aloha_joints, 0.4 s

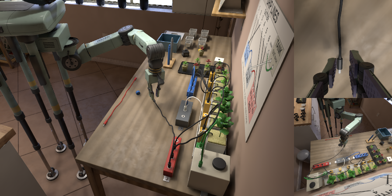R joints -16 106 83 88 74 99 -1, 694 -265 66, -1 3 -100, -96 -29 0, 21. Torso joints 585. Base. Camera 610 -1104 724, 4 78 -63, 100 -6 -1
[-0.280, 1.854, 1.451, 1.541, 1.289, 1.721, -0.024, 0.17, 0.585, 0.000, 0.000, 0.000]

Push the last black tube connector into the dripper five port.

[-0.302, 1.836, 1.466, 1.562, 1.304, 1.710, -0.007, 0.17, 0.585, 0.000, 0.000, 0.000]
